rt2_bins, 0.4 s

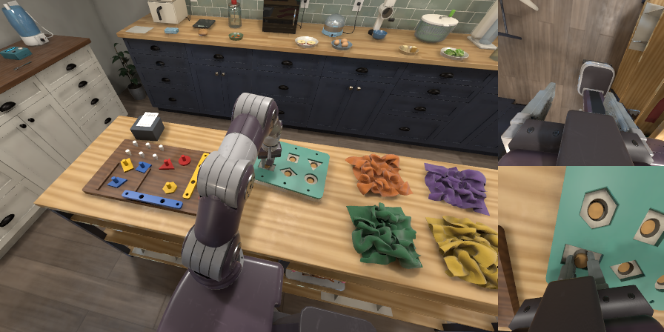R -5 -653 52, 2 -7 -100, -95 -32 0, 25. L 316 231 187, 0 0 -100, 0 -100 0, 94. Base. Head -78 51. Camera -45 -76 752, 13 -61 -78, -98 -21 0

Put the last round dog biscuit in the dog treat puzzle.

0 128 128 128 128 128 128 135 128 128 128 128 128 128 0 128 128 128 128 128
